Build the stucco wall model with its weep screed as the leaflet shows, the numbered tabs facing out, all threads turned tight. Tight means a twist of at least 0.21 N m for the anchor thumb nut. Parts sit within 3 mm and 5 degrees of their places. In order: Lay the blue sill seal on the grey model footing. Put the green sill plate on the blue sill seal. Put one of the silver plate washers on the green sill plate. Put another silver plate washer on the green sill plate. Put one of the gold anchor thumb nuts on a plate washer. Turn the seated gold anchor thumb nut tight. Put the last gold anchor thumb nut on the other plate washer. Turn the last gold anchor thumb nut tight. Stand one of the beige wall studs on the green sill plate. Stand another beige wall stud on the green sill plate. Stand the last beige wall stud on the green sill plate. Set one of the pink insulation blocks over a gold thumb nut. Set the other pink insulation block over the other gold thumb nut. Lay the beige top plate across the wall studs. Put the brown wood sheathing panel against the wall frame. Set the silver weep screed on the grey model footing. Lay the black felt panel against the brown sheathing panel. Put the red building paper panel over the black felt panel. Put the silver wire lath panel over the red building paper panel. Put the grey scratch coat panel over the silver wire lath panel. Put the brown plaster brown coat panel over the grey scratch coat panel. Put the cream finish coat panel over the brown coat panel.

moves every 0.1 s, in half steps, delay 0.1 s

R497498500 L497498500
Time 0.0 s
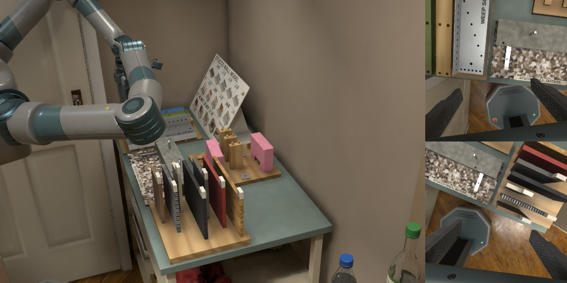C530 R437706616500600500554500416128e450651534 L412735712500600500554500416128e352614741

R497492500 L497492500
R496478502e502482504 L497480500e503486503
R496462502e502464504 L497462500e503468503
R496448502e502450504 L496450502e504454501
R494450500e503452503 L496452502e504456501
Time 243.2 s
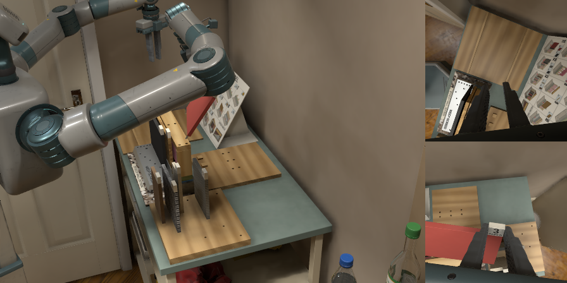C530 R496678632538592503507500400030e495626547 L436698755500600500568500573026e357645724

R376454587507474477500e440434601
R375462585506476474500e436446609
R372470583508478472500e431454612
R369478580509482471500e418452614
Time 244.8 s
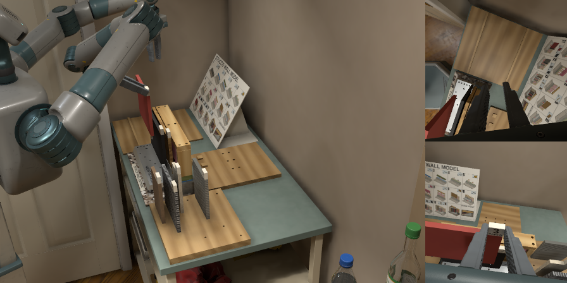C530 R436698671578558526531501405030e446615612 L436698755500600500568500573026e357645724

R516644503
R510620501
R504588498
R500552497
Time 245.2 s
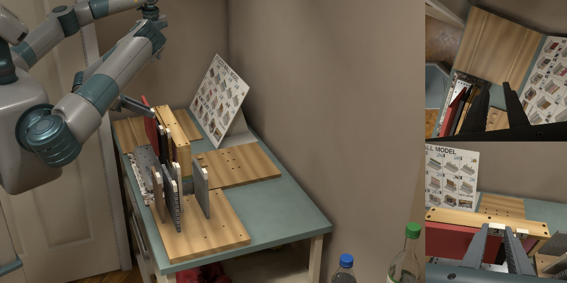C530 R439719672578557525531500405030e446630619 L436699755500600500568500573026e357645724

hold
hold
hold
hold
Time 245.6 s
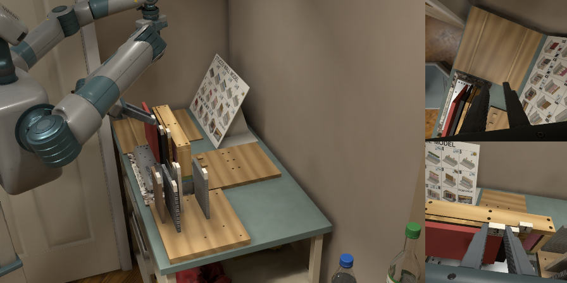C530 R439724672577558526531500405030e446635621 L436698755500600500568500573026e357645724

hold
hold
R501496496
R502496494
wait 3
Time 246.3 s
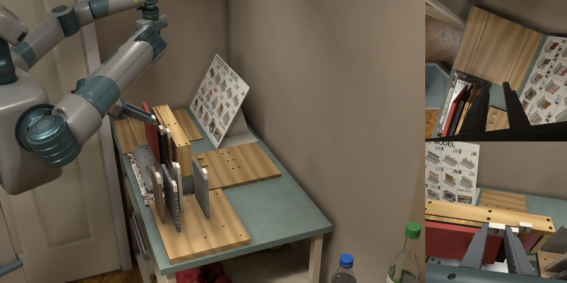C530 R439724671577558526531500405030e446635621 L436698755500600500568500573026e357645724

hold
R505502497
R508510496501502498500
R510518498
R505524497
R500530497503500500500
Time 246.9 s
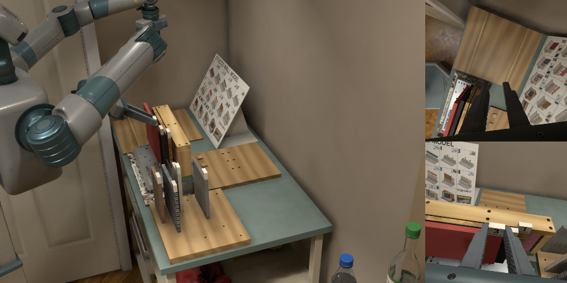C530 R440726671578558525531500405030e447636621 L436698755500600500568500573026e357645724

R498536496
R498528496
hold
hold
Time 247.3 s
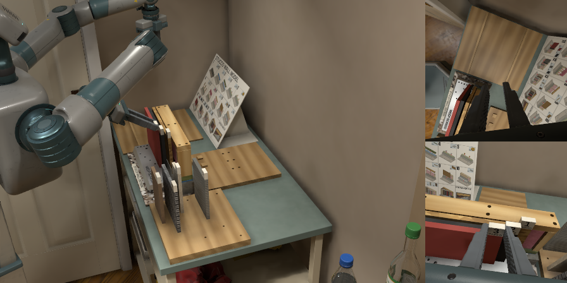C530 R441731671578557525531500405030e446640622 L436698755500600500568500573026e357645724

hold
R500500497500500500510
R500500497500500500509
hold
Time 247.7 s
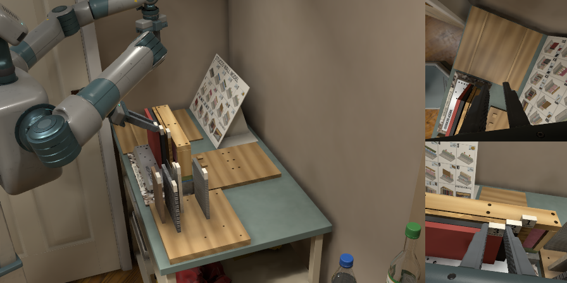C530 R441732671578557525531500405035e446640622 L436698755500600500568500573026e357645724

hold
R498496496
R498482496
R498464496
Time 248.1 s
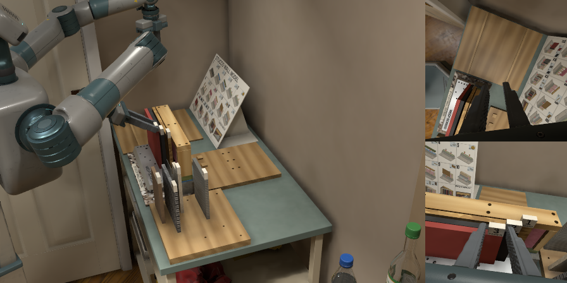C530 R441732671578557525531500405039e446640623 L436698755500600500568500573026e357645724

R500446497
R502438491500500500488
R511446472503502503500
R520460449505506507500
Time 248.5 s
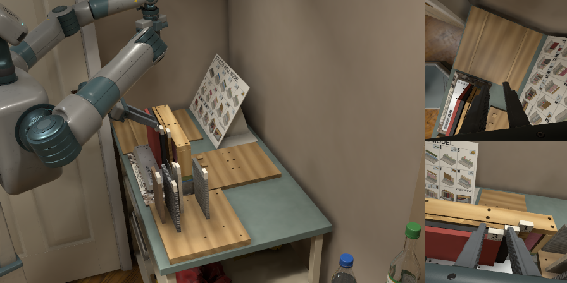C530 R441726671578557525531500405037e447636621 L436698755500600500568500573026e357645724

R528474427510514516500
R531484414513522524500
R533488412518528531500
R530490415518532534500
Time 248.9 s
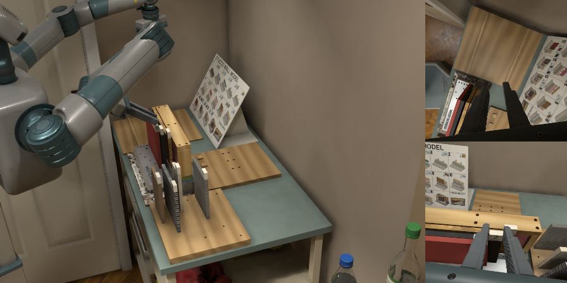C530 R444721663575561524526506404027e455631614 L436698755500600500568500573026e357645724

R527492418520536535500
R523492420517538536500
R523494420517538536500
R523494420516540534500
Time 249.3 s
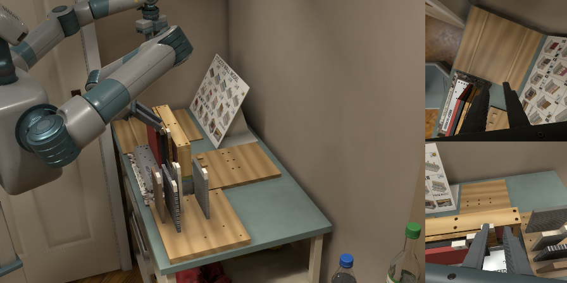C530 R448720650567572518506519402027e468630602 L436698755500600500568500573026e357645724

R525494419514540533500
R525494419512542532500
R525496419511542530500
R522500419511544530500
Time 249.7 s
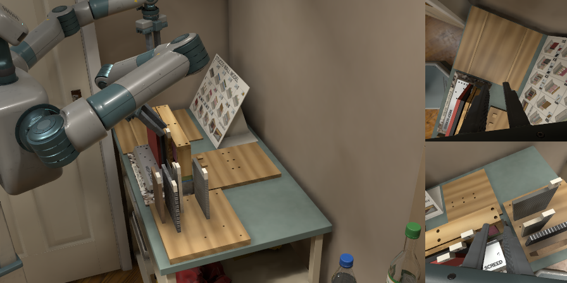C530 R452719639556582511482525405027e480631588 L436698755500600500568500573026e357645724

R520504417509544529500
R517506418507546529500e553520403
R516510416505546528500e548518404
R516510416504548527500
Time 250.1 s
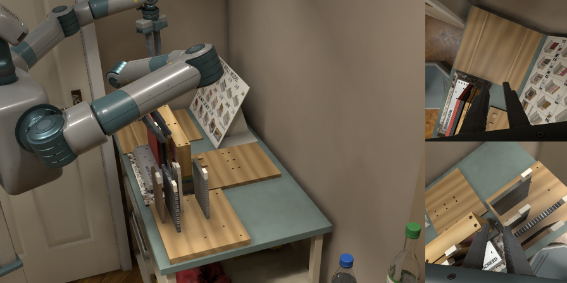C530 R456719626544590504457526414027e489634573 L436698755500600500568500573026e357645724

R513512417502548525500
R513514417499548526500
R510516417499548526500
R512516415498548524500
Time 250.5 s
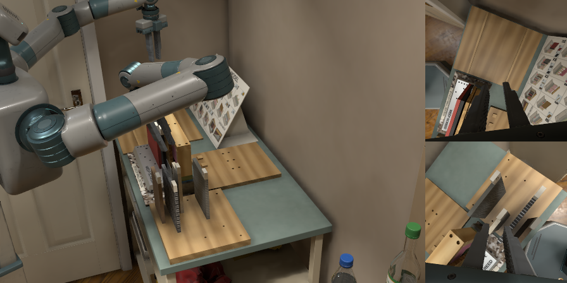C530 R458722613529596495431518430027e497638555 L436698755500600500568500573026e357645724

R510516417496548523500
R512516415493550520500
R511518410493548518500e516524401
R513520404493546515500e511524397
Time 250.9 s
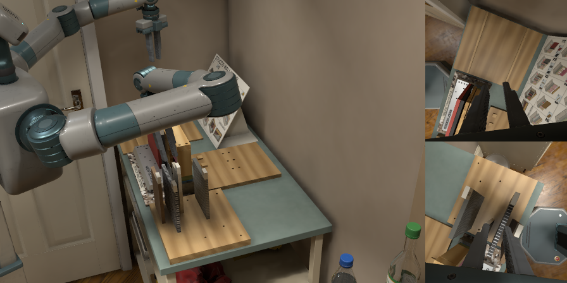C530 R460724602517598489415508448027e500642544 L436698755500600500568500573026e357645724

R514520407495536512500e507522396
R513518417496526507500
R510522442
R506526468
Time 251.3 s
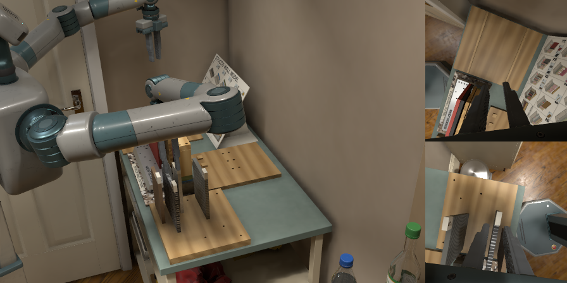C530 R462727588506598484406501467027e501645528 L436698755500600500568500573026e357645724

R500522487
hold
hold
hold
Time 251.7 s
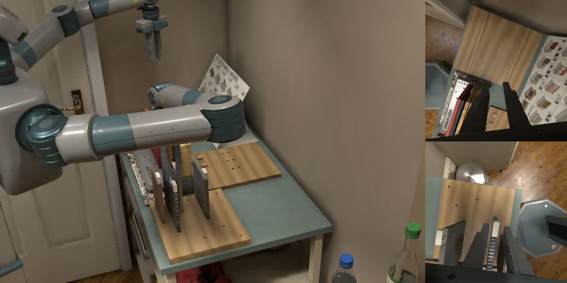C530 R463731584505598483405500469027e501648524 L436698755500600500568500573026e357645724

hold
hold
hold
R500500500
hold
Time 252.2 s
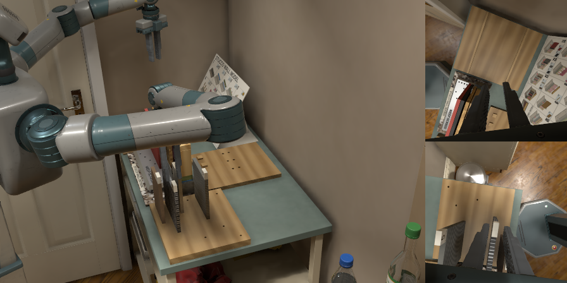C530 R463731584506598483405500469027e501648524 L436698755500600500568500573026e357645724

hold
hold
R497508500
R496518502
R497532500503500500500
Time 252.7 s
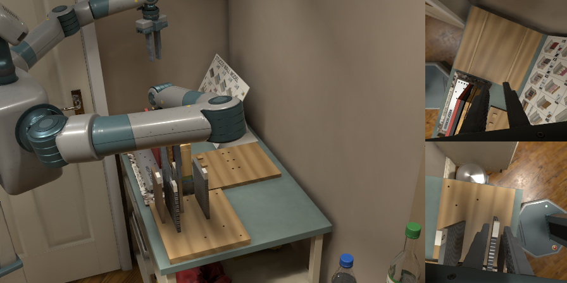C530 R463732584506598483405500469027e501648524 L436698755500600500568500573026e357645724

R497542500
R498544499
R498538499
R498524499
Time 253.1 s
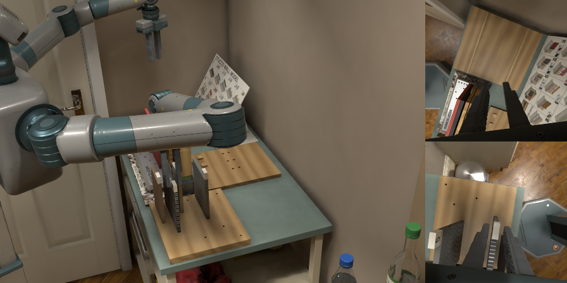C530 R463738585506598484405500469027e502652525 L436698755500600500568500573026e357645724

hold
hold
hold
hold
R498498499500500500474
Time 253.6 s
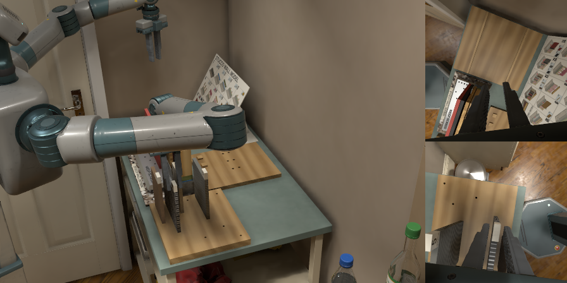C530 R463740585506599484405500469027e502654525 L436698755500600500568500573026e357645724

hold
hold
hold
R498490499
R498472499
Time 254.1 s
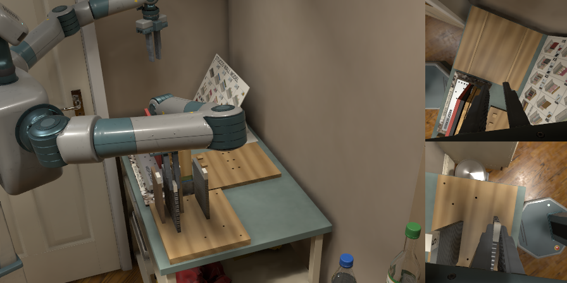C530 R463740585505599484405500469012e502654525 L436698755500600500568500573026e357645724

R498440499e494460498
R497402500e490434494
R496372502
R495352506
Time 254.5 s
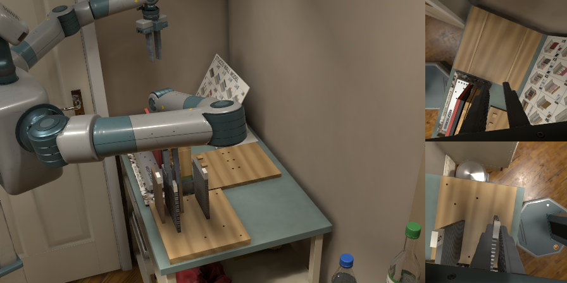C530 R463734585506599484405500469012e502649524 L436698755500600500568500573026e357645724

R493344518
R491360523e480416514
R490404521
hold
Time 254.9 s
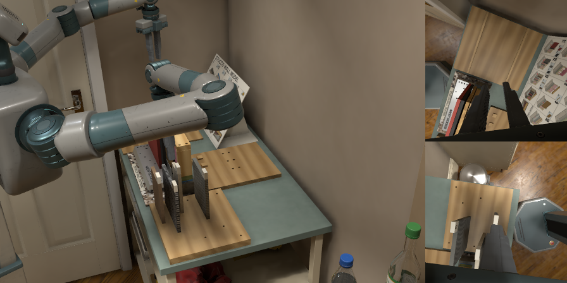C530 R462711587506599484405501469000e499636523 L436698755500600500568500573026e357645724

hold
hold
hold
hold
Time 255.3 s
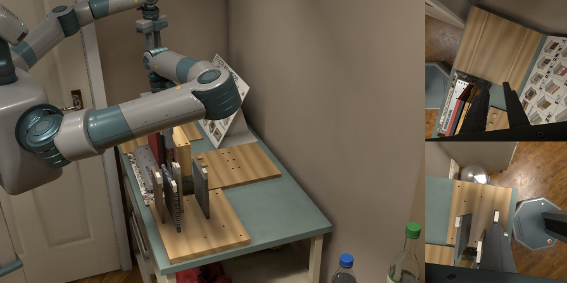C530 R462705589506599484405500469000e498631525 L436698755500600500568500573026e357645724

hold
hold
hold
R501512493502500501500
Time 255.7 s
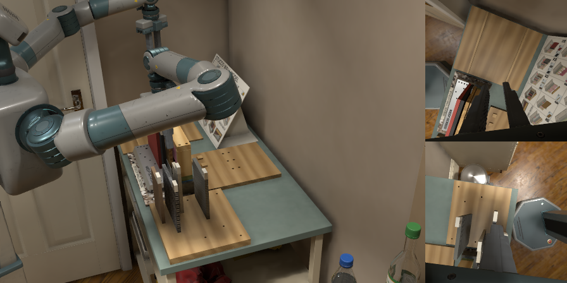C530 R462705589506599484405500469000e498631525 L436698755500600500568500573026e357645724

R503528487504500501526
R510560479512500505500
R514588475520500507500
R511612475525500511500
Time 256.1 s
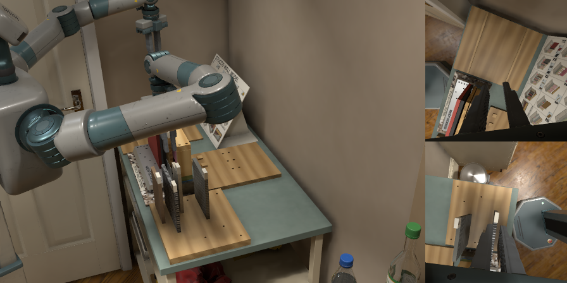C530 R462708587505599486405500469026e498634522 L436698755500600500568500573026e357645724

R507620480525500511500e505596417
R500604487519498508500e501576446
R500578494
R497544500
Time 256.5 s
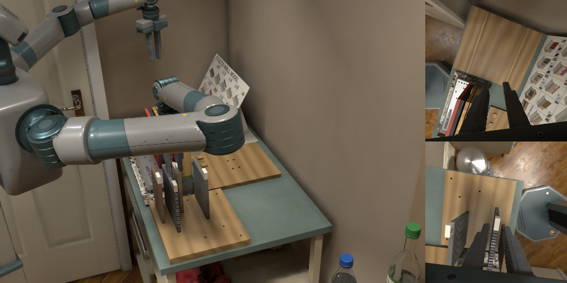C530 R464726584499600497405499469026e500648510 L436698755500600500568500573026e357645724

R497522500
R497506500
hold
hold
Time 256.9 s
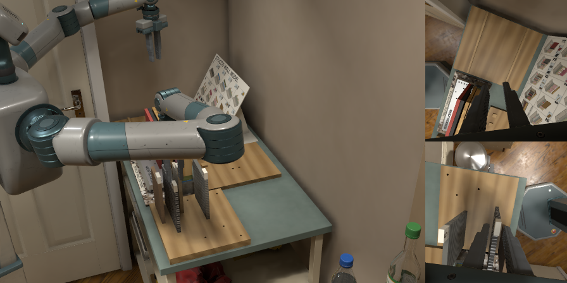C530 R464732584499600500405499468026e500652508 L436698755500600500568500573026e357645724

hold
hold
R494506500500502497500
R492516501
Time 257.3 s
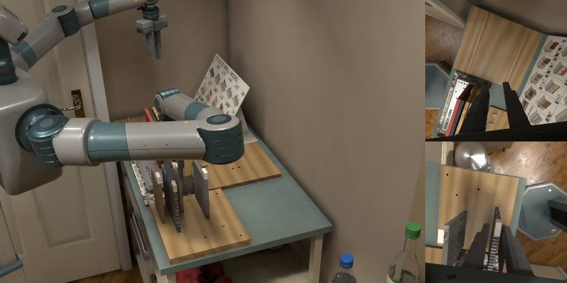C530 R464732584499600500405499468026e500652508 L436698755500600500568500573026e357645724

R489530501
R492542501
R496544499501500498500
R497538497
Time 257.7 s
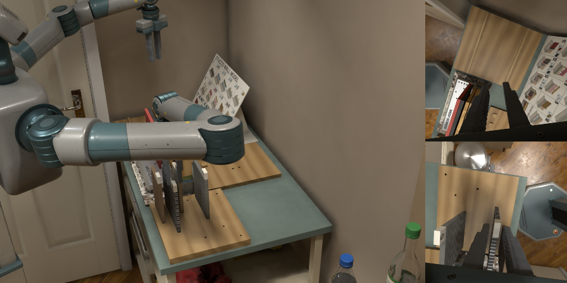C530 R463735585500600500405500469026e500654510 L436698755500600500568500573026e357645724

R497524497
R497512497
hold
hold
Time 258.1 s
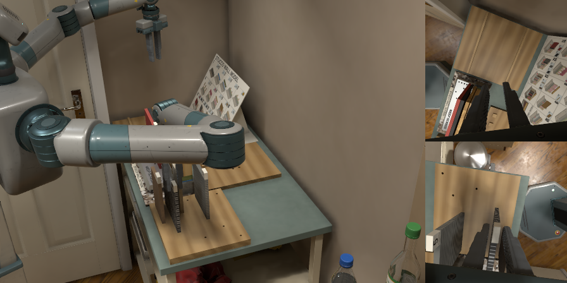C530 R463740584500600500405500469026e501657510 L436698755500600500568500573026e357645724

hold
R498498499500500500474
hold
hold
hold
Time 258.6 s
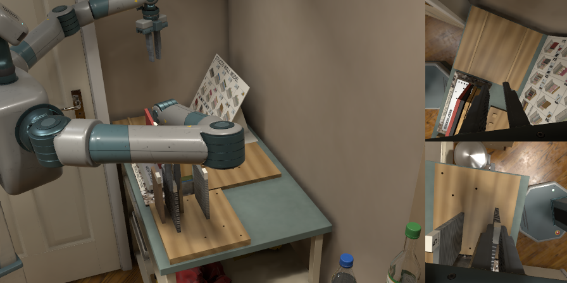C530 R463741584500600500405500469011e501658510 L436698755500600500568500573026e357645724

R498490499
R498474499
R498444499e496462499
R497410500
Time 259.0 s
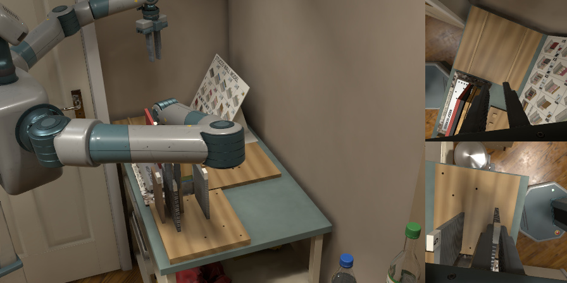C530 R463739584500600500405500469012e501657510 L436698755500600500568500573026e357645724

R496378502
R496358505
R495348512e486416501
R493348520e484414515
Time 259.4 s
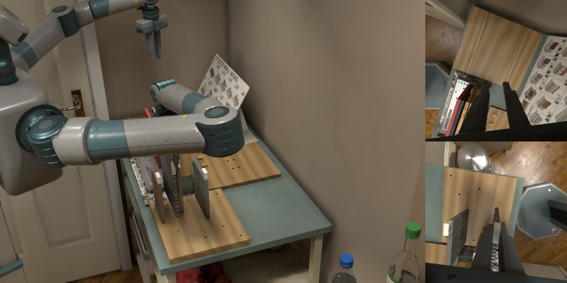C530 R463722585500600500405500469012e499648509 L436698755500600500568500573026e357645724

R489350535e486412532
R483356548e484414552
R474372570e486418575
R465394594
